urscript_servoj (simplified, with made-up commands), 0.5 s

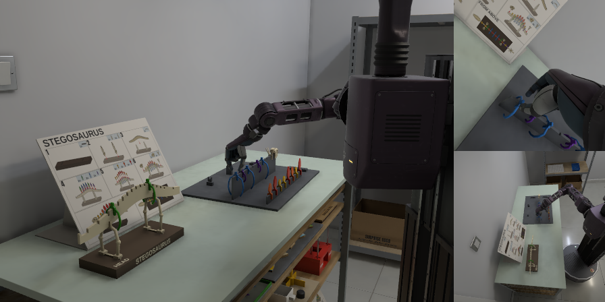R joints 117 106 -125 120 52 -59 49, 372 -447 111, 0 1 -100, 91 -41 0, 8, tips 13 25 105, 13 54 105, 6 36 62, -8 34 55, -18 33 50. Torso joints 666. Base. Camera 342 908 474, 4 -97 -22, -100 -4 0
servoj([2.0388, 1.8476, -2.1823, 2.0943, 0.9124, -1.0298, 0.8591])
rq_move(230)
set_thumb([0.013, 0.025, 0.105])
set_index([0.013, 0.054, 0.105])
set_middle([0.006, 0.036, 0.062])
set_ring([-0.008, 0.034, 0.055])
set_little([-0.018, 0.033, 0.050])
set_torso([0.666])
set_base([0.000, 0.000, 0.0000])

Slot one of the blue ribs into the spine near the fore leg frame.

servoj([1.9514, 1.8259, -2.1668, 2.0841, 0.8776, -0.9677, 0.9103])
rq_move(231)
set_thumb([0.012, 0.025, 0.105])
set_index([0.012, 0.055, 0.105])
set_middle([0.006, 0.036, 0.063])
set_base([0.000, 0.000, 0.0001])
